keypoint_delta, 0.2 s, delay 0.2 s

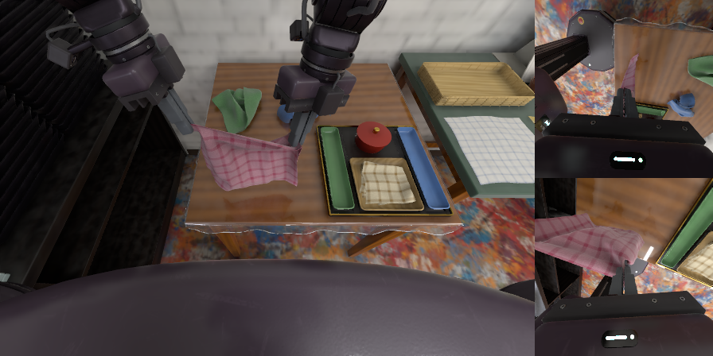R 54 301 258, -18 97 -19, 89 24 40, 2. L -141 272 262, 26 96 -14, 2 13 99, 2. Base. Head 0 60. Camera 1249, 0 87 50, 100 0 0

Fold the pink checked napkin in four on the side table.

R502512454498492472506496474 L501511454500499482499493474 B500500500
